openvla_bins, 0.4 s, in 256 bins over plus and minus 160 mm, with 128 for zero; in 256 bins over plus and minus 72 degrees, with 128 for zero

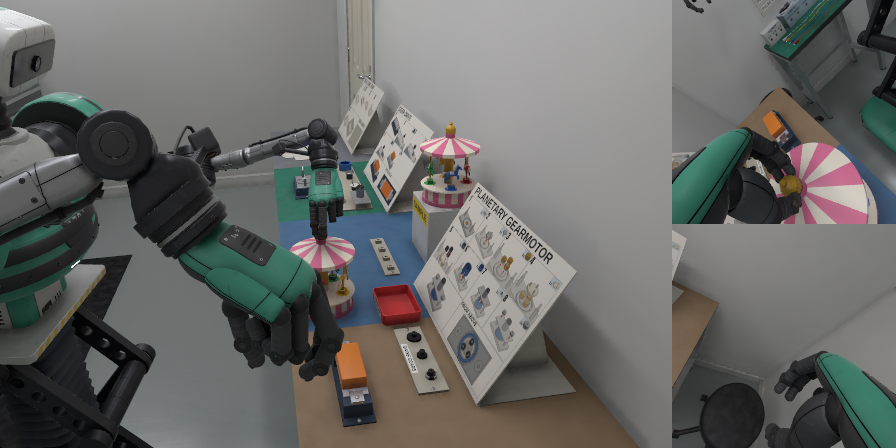R -48 118 463, 4 91 42, 98 5 -18, 34, tips 15 22 124, 24 72 126, 6 71 125, -10 40 66, -21 39 60. L -34 14 1169, 6 90 42, 1 -42 91, 18, tips 17 -29 124, 24 -62 125, 6 -62 125, -10 -43 56, -22 -42 51. Base. Camera 1512, -4 -90 -43

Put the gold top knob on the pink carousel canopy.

128 128 128 128 128 128 91 128 128 128 128 128 128 128 128 128 128 128 128 128 128 128 128 128 128 129 148 138 52 127 139 131 129 120 130 128 123 129 128 128 128 128 128 128 128 128 128
